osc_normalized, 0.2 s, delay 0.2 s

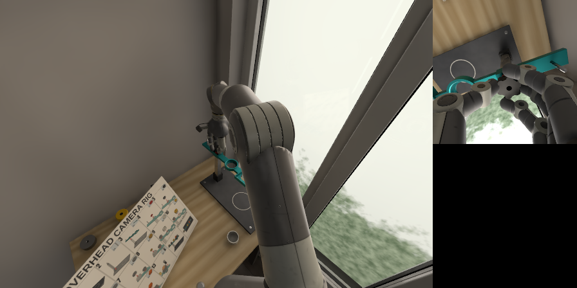R 663 194 259, 1 1 -100, 94 35 1, 27, tips 0 -20 173, 30 5 172, 0 31 178, -30 4 171. Base. Camera 24 162 831, 76 5 -65, 7 -100 0

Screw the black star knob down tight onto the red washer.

[0.005, 0.007, -0.004, -0.011, -0.006, -0.341, 0.83, 0.000, -0.044, 0.027, 0.000, 0.023, 0.009, 0.000, 0.045, 0.020, 0.000, 0.020, 0.010, 0.000, 0.000, 0.000]
